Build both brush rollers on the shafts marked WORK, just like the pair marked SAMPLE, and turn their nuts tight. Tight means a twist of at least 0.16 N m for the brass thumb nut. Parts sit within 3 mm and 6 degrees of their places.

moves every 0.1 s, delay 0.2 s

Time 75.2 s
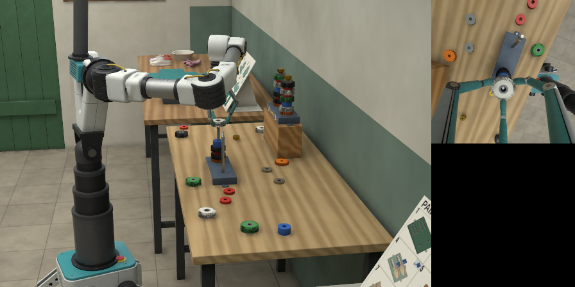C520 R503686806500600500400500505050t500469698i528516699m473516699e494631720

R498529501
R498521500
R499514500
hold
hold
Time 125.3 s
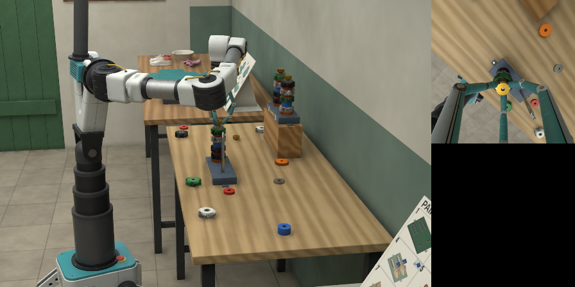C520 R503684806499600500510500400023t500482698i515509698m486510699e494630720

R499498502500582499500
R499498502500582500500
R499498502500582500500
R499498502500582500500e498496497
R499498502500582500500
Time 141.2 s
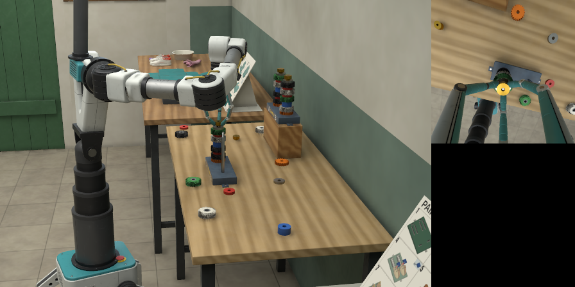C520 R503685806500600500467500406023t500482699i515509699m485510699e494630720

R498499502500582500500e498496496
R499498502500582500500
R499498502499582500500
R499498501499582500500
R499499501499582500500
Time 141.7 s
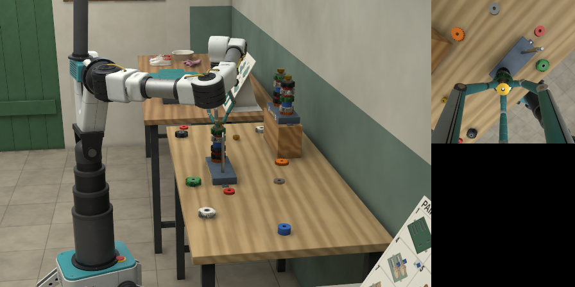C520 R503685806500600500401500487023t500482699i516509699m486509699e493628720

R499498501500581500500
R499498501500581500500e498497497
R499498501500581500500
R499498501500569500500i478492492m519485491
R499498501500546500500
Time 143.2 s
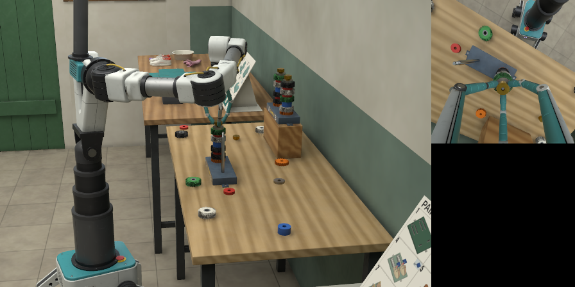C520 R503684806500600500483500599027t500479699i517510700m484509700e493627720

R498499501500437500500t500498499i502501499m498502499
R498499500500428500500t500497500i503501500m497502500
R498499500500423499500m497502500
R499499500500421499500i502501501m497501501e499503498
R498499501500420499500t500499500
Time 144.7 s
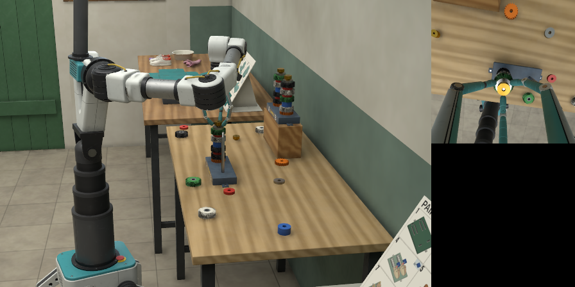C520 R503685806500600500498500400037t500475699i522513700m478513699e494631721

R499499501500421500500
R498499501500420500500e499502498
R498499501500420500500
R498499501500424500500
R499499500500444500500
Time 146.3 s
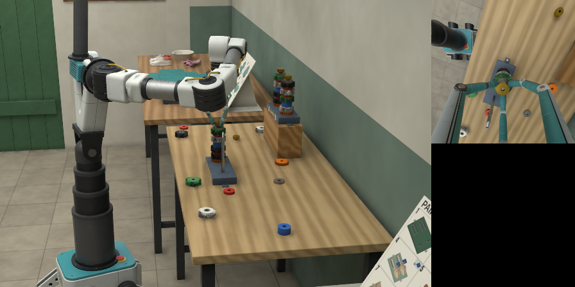C520 R503684806500600500600500497025t500481700i516510700m484510700e494632721

Rt500516494i481489492m520488491
hold
R498498501500503500500
R498498501500523500500t500515495
R498498501500546500500i482489493
R498498501500565500500e498496496
R498498501500575500500
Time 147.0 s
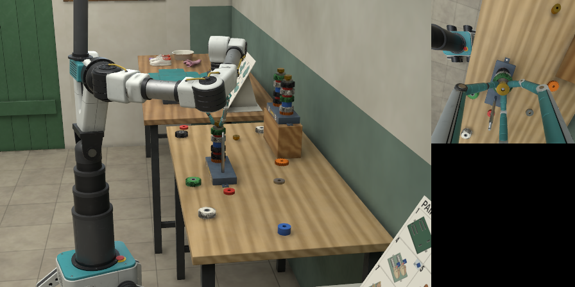C520 R503685806500600500598500478023t500482699i515509699m485510699e494632721

R498498501500578500500m518486492
R498498501500579500500
R498498501500579500500t500517494i479487491m521484491
R498498501500579500500t500519493i476485489m523483489e498497496
R498498501500579500500t500521493i474484488m526481488
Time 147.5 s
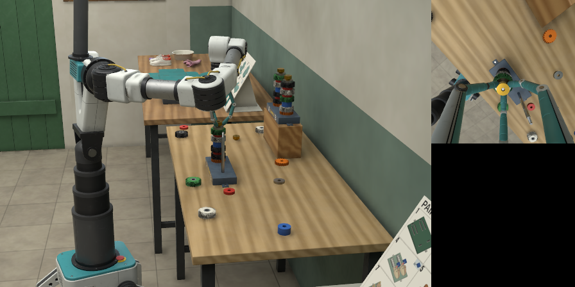C520 R503685806500600500532500405023t500483699i515510699m485510699e494631720

R498498502499577500500
R498498502500565500500t500517494i478486490m521483490
R499498502500551500500t500520493i475485489m523481489
R499498502500539500500i473484488m524480488
R499498502500533500500
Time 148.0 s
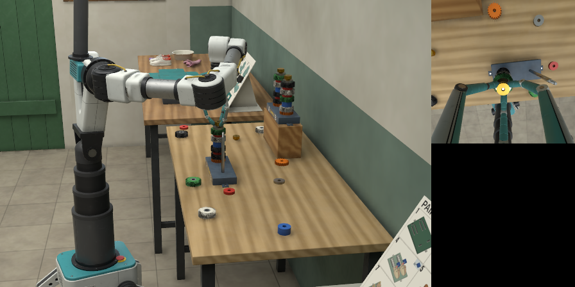C520 R503685806500600500441500419022t500483699i515510699m486510699e494630720

R498498502500531500500
R499498502500530500500e498496496
R499498502500530500500
R499498502500530500500
R499498502500530500500
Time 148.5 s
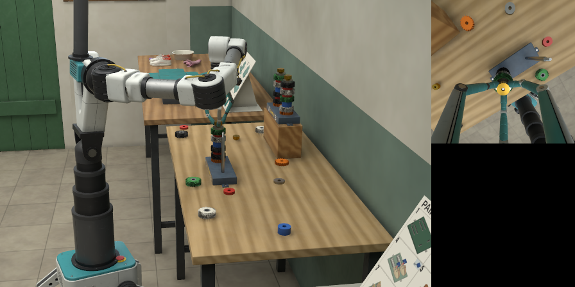C520 R503685806500600500413500451022t500483699i515510699m486510699e494629720

R499498502500530499500
R499498502500530499500
R499498502500530499500m523479488
R499498502500530500500
R499498502500530500500
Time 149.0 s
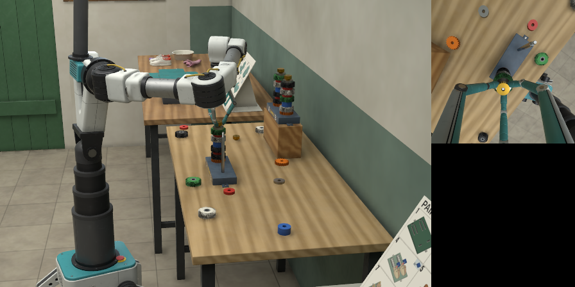C520 R503685806500600500401500490022t500483699i516509699m486510699e494629720

R499498501500530500500
R499498501500530500500
R499498501500530500500i471487488m520478489
R499498501500530500500
R499498500500525500500i469489487m518476489
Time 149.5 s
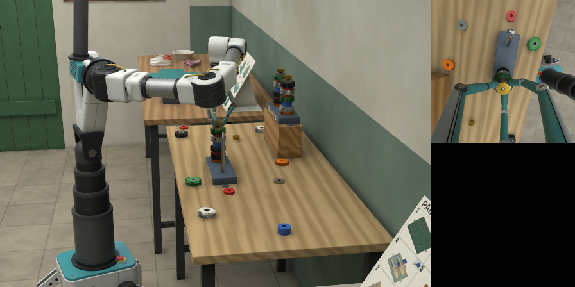C520 R503685807500600500406500534022t500482699i517506699m488511699e494629720

R499498500500519500500
R499498500500514500500i469491488m517474489
R499498500500512500500
R498499500500498500500i468492487m516473489
hold
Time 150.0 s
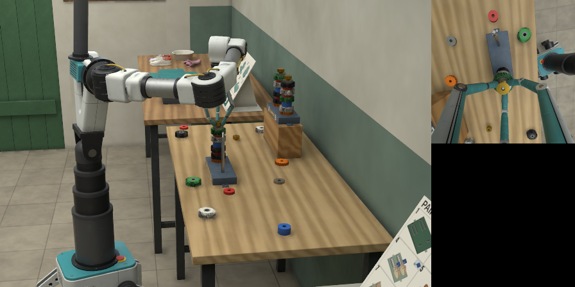C520 R503685807500600500415499553022t500482699i518506699m489511699e494629720

Ri467493487m515472488
hold
hold
R499498501t500514496i480494493m514486494
R499497501t500503499i495499499m503496499
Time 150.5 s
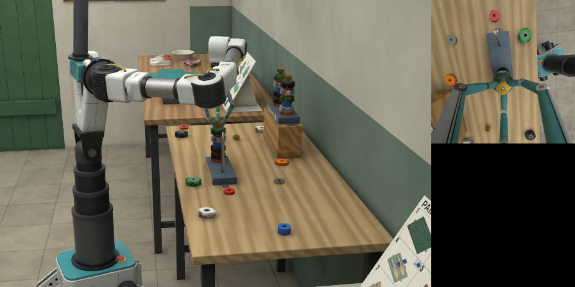C520 R503685807500600500413499549023t500481699i517507699m488511699e493629720

Rt500499500i501500500m499500500
R499496500t500498500i501500500m498500500
R500492500t500498500i501501500m498500500
R502487499t500498500i501501500m498500500
R511487497t500494500i505504500m492503500
R522490494500498500500t500488500i511508499m485505499
R535501490500493500500t500484500i514510499m483507499
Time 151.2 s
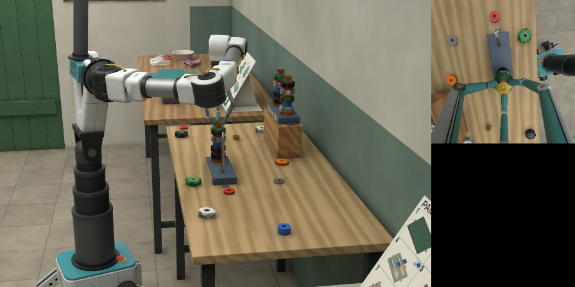C520 R503683806500600500413499549031t500478699i520509700m484513700e493628720

R544512488500486500500t500483500i514509500m485508500
R551522490500480499500t500485500i512508500m488507500
R555527495500476499500t500491500
R558530502500473499500m496502500
R558532508500471499500
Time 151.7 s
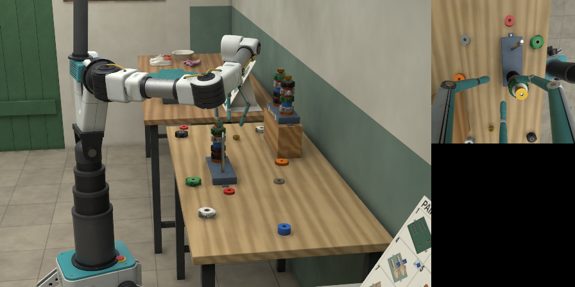C520 R521686802499600501405499533082t500452699i541524699m460524699e493630720

R558533513500470498500i500500501e512509528
R558533517500470498500
R557533521500470498500
R556533524500470498500
R554535525500472498500
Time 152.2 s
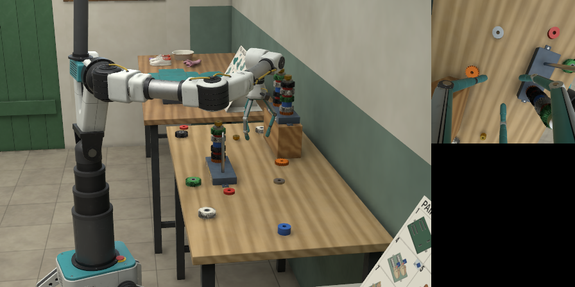C520 R542698806499600500400499498084t500451699i542524700m458524699e498634732

R550534524500475498500
R542533520500482498500
R532530516
R521524511
R511518506
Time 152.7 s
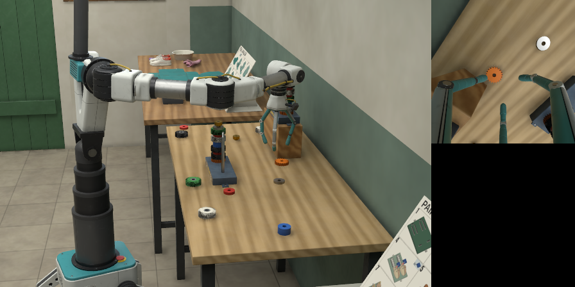C520 R562712815499600500406499465084t500451699i542524700m458524699e503639750

R504510503
R501504501
hold
hold
hold
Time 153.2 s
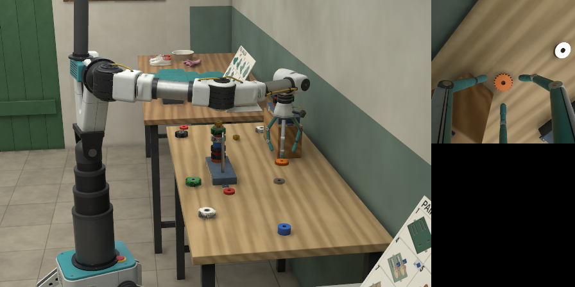C520 R567718817500600500407500463084t500451699i542524700m458524699e503641754

R498505501t500503500i498498499m502498500
R498512501t500505500i496497499m504497500
R498521501t500505500i496498500
R498525501t500505500i496498500m504498500
R498522501t500500501i499500500m501500500
R498515501t500505499i493496499m507496499
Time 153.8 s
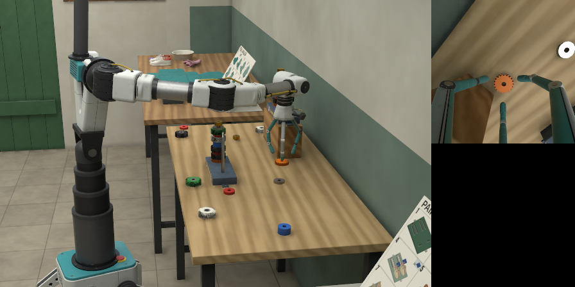C520 R567723817500600500407500463074t500457699i538522699m462522699e503644754

R498508501t500502500i498499500m502499500
Rt500506500i494497500m506497500
Rt500500501i501501501m499501501
hold
Rt500498500
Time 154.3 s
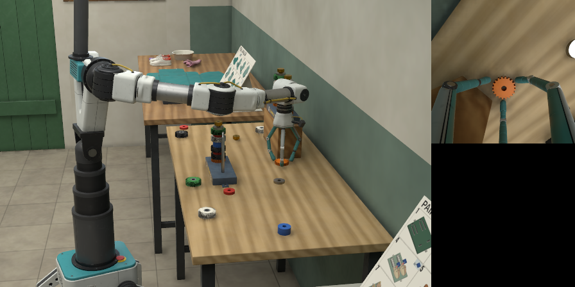C520 R567728817500600500407500463061t500462699i532519699m468519699e502646755

Rm499500500
Rt500503500i497498500m502498500
R498499500t500509500i492495500m507496500
R498500500t500503499i496498499m504498499
Rt500509498i488493497m512493497
Rt500504500i497498500m500500501
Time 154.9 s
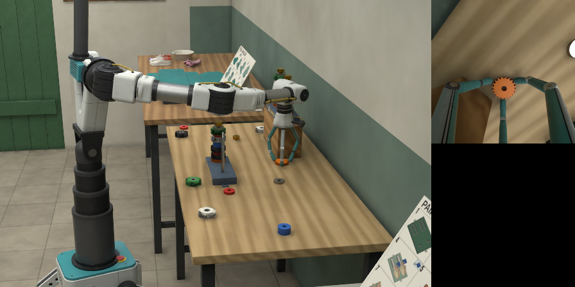C520 R567728817500600500407500463054t500467699i528516700m471517699e502646755

Rt500505499i493496499m507497499
R499497501t500512497i484491496m517491496
R499493501t500518495i475486492m526486492
R498485500m524486492
R494474497
R487465492
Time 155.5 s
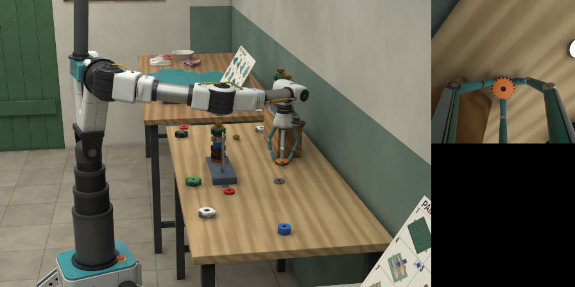C520 R567728817500600500407500463048t500470698i526515699m473516699e502646755

R477457484
R468452476
R460451470
R455452467500499501500
R452454465
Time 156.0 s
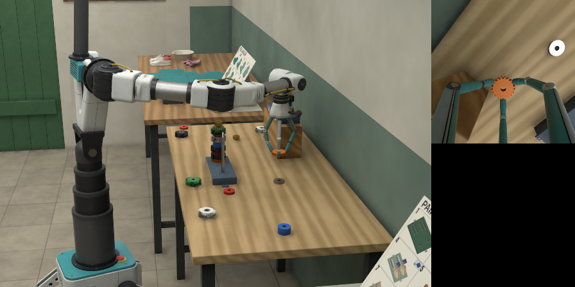C520 R559712811501600500407501463048t500470698i526515699m473516699e501639741

R451455464
R450455464
R450456464e479485453
R450456464e477484455
R451457464
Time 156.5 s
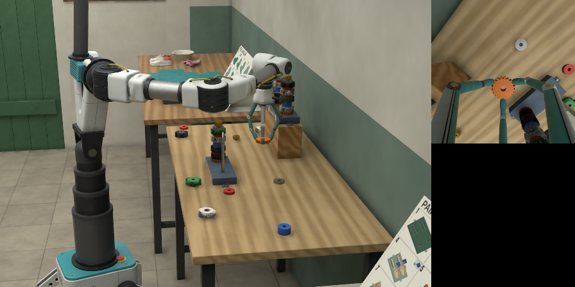C520 R540695797501600500407501462048t500470698i526515699m473516699e494633721

R454460467
R460465471
R469473479
R478481485
hold
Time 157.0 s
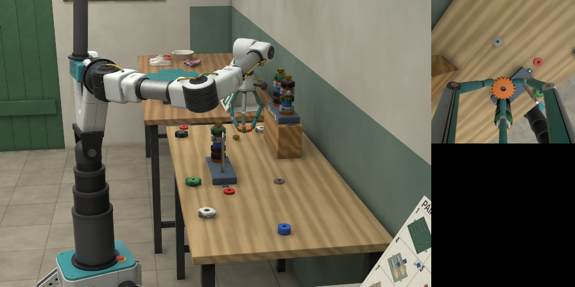C520 R525681785501600500407501462048t500470698i526515699m473516699e485628707

hold
R497497499
hold
hold
Rt500516496i475487492m524487492
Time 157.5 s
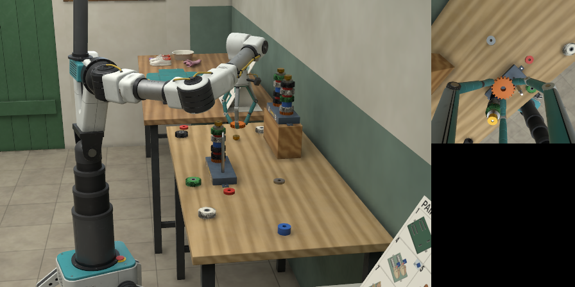C520 R521678782500600500407500462048t500470698i526515699m473516699e484628705

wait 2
R493498499
R486498496
R474499490
R464500486
R464504485
R469508488
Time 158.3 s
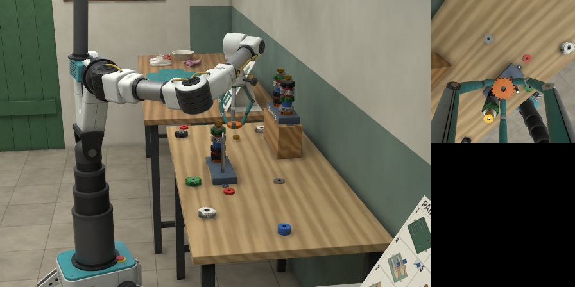C520 R515678780500600500407500462048t500470698i526516699m473516699e481628701

R480514493
R489518497
R495522499
R498526500
R499534501
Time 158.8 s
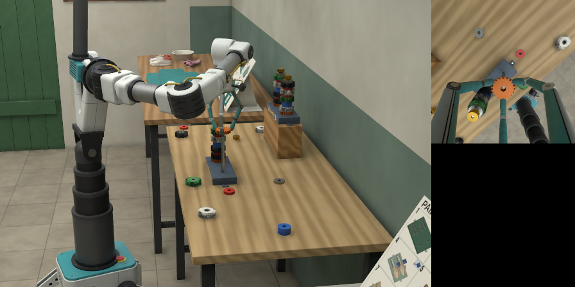C520 R507683777500600500407500462048t500470698i526516699m473516699e477631696

R499543501
R499552501
R499557501
R498556500e495510495
R498551500
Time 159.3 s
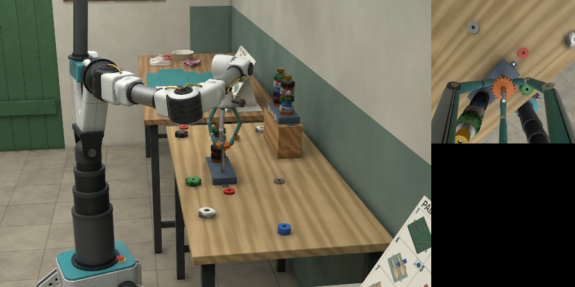C520 R507701777500600500407500462048t500470698i526516699m473516699e476635695

R498542500
R498534500
R498524500t500515497i474488492m525487492
R499515501
R499508501
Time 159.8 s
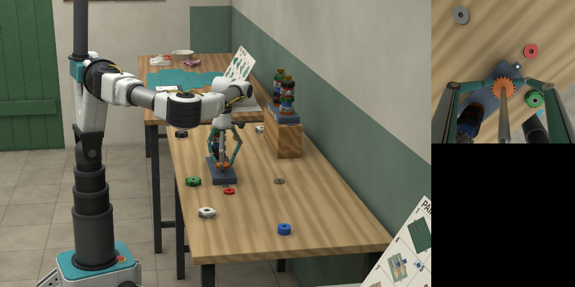C520 R507718776500600500407500462048t500470698i526516699m473516699e475638694

hold
hold
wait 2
Rt500508499i487493497m513494497
R498497500t500501500i500500501m500500501
Rt500499500i501501500m499500500
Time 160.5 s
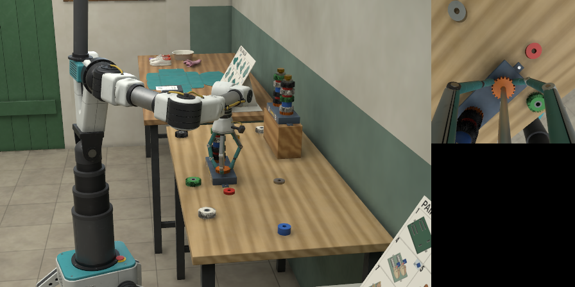C520 R507720777500600500407500462049t500470699i527516699m473516699e475639694

R499495501t500498500i501501500m499500500
R499491501i501501499m499501499
R499484501t500498500i502501500m498501500
R498470501t500492500i507504500m493504500
R498456500t500486500i512506500m489506500
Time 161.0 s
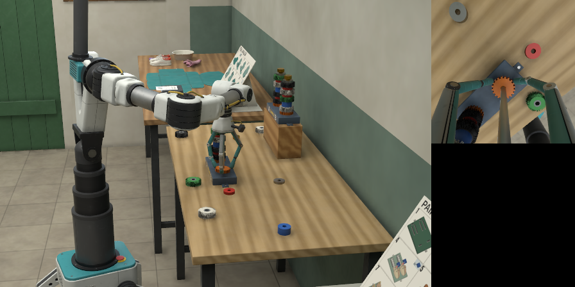C520 R507718777500600500407500462055t500467699i529518699m470518699e475638694

R499442501t500487501i512506500m489506500
R499434500t500492501
R499432501
R498436500
R497447496
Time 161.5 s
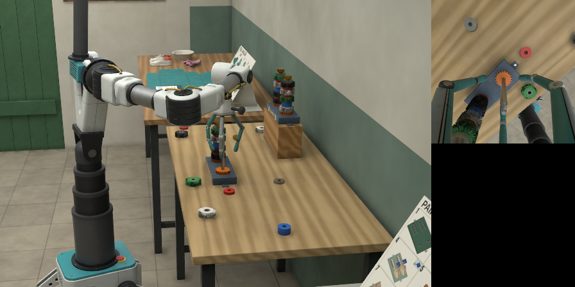C520 R507697777500600500407500462085t500451700i542525699m458524699e475634694

R496460490
R494476479
R492490467
R490504454
R488514444
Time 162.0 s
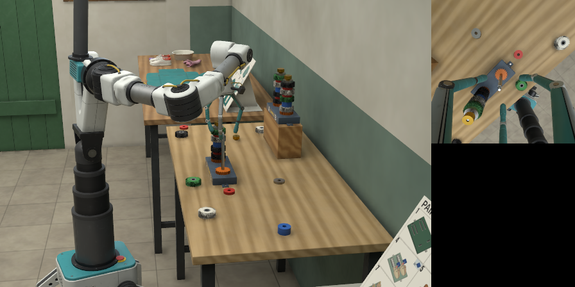C520 R506683771500600500407500462085t500451700i543525699m457524699e473631692

R487522438
R487526436
R486528436
R487529436e434504467
R486530436
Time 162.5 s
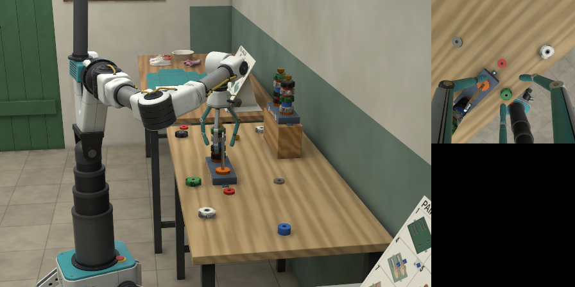C520 R502691748500600500407500462085t500451700i543525699m457524699e451633677

R487530436
R486531436
R487531436
R487532438e448501490
R488532441
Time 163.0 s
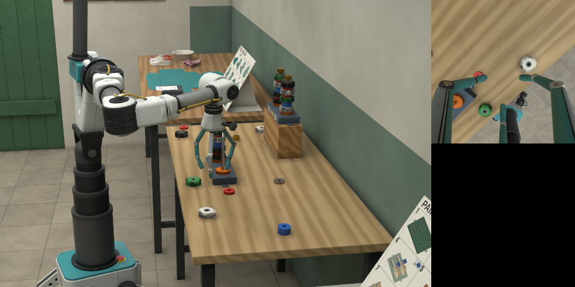C520 R497703723500600500408500462085t500451700i543525699m457524699e427634668

R489531450
R491529461
R493524474
R496518485
hold
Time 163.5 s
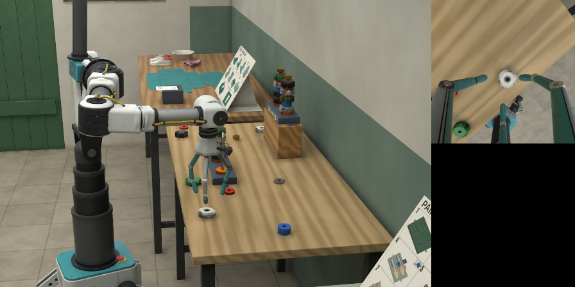C520 R494716703500600500408500462085t500451700i543525699m457524699e413634666

hold
R499500500
hold
hold
R499499501
hold
R500499501
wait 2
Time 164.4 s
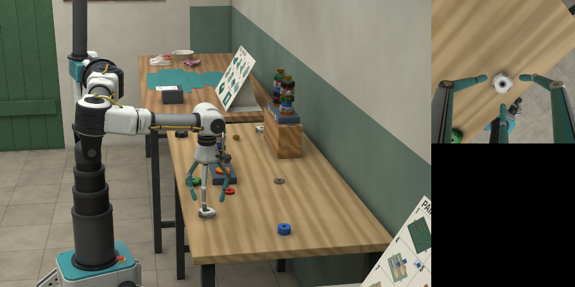C520 R493719702500600500407500462085t500451700i543525699m457524699e412633666

hold
hold
R499504502t500505500i496497500m504498500
R499511503
R499518504t500505500i496498500m504498500e504503500
R499521503t500505500i496498500m504497500e504504500
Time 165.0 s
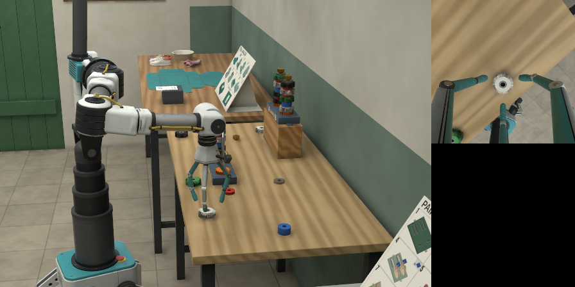C520 R494720702500600500407500462078t500455700i540523699m460523699e413633666

R499519502t500503500m503498500e503505500
R499514501t500509498i489493498m511494498
R499508501t500503500i497499500m503499500
Rt500498500i501501500m499501500
Ri504503501m496502501
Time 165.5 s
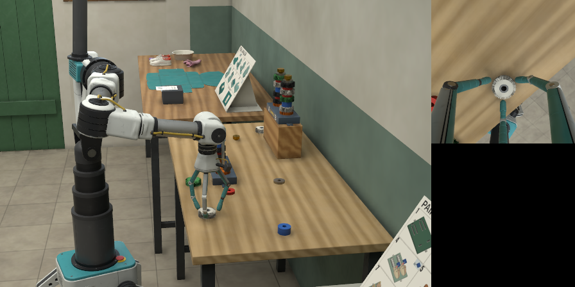C520 R494727703500600500407500462058t500464699i531518699m469518698e414635666

hold
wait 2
R499499501t500505500i495497500m505497500
R499500501t500511500i491495500m509495500
Rt500505499i493496499m506496499
Rt500501500i499499500m501500500
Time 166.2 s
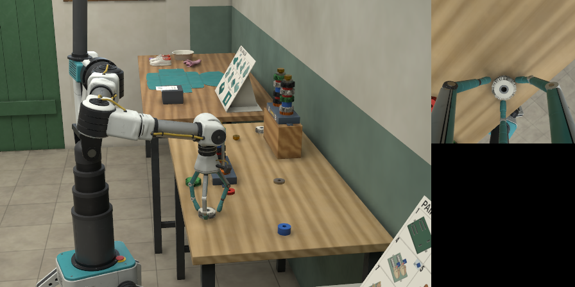C520 R494727703500600500407500462057t500465699i530518700m470517699e414635666

Rt500505500i493496499m507497499
R499498501t500514497i484491496m516491496
R499492501t500520495i475486493m525486493
R499485502t500519495i475485492m525485492
R500471506m525485492
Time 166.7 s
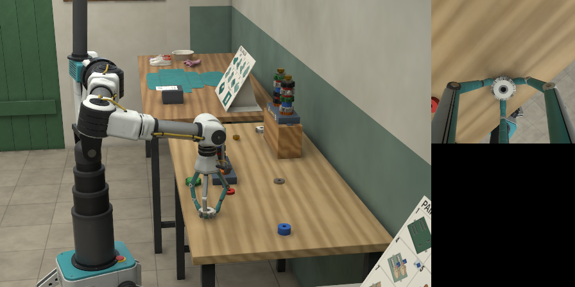C520 R494727703500600500407500462051t500470699i528517699m472516699e415634666

R501460513i475485492
R503449524e507500500
R505443533e516501501
R506441541e527502503
R507441545e535500505
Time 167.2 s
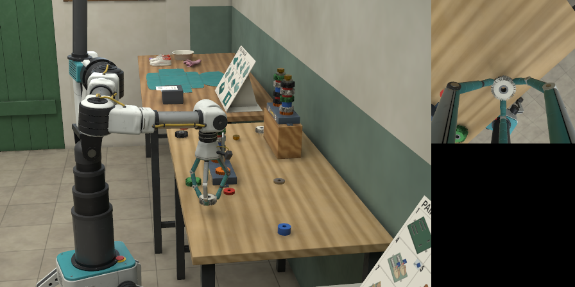C520 R495713709500600500407500462050t500470699i528516699m472516699e416634666

R507444548e541500507
R508448550
R508453552
R508457554
R508463556
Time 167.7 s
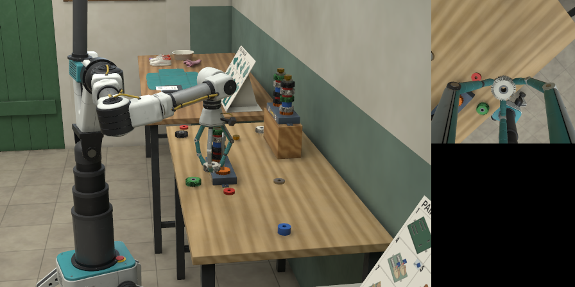C520 R498692727500600500407500462050t500470699i528516699m472516699e432634669

R509467558
R510473561
R510478563
R510483565
R510488566
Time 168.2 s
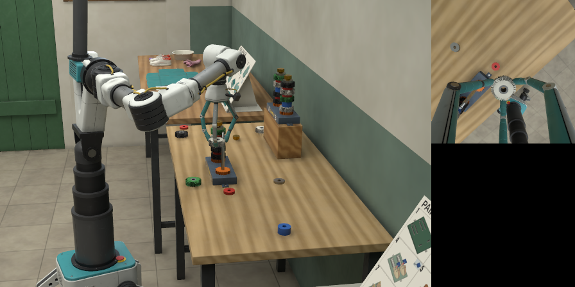C520 R503679749500600500407500462050t500470699i528516699m472516699e456632679

R509492562e548493538
R508496556
R506497544
R504499531
R502499518
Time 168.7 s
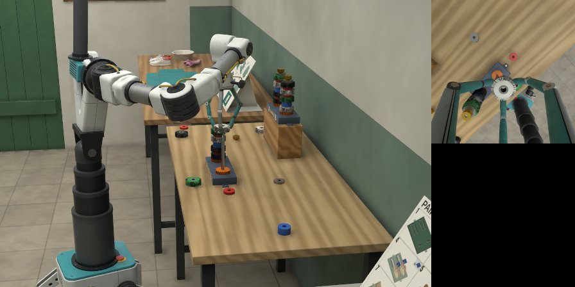C520 R507677774500600500407499462050t500470699i528516699m472516699e475630694

Rm526486492
hold
hold
R498499501
hold
hold
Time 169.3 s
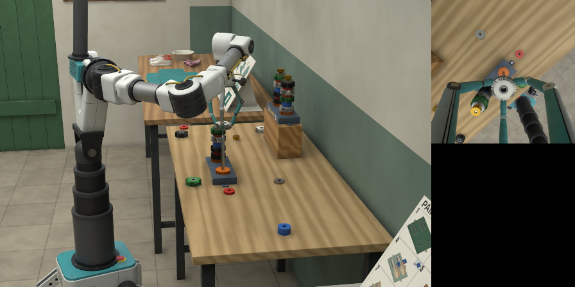C520 R508677777500600500407500462050t500470699i528516699m473517699e478629697

Ri474486492
hold
R498498500
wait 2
R498503500
R497509500
R497516500
R498519501
R499522501
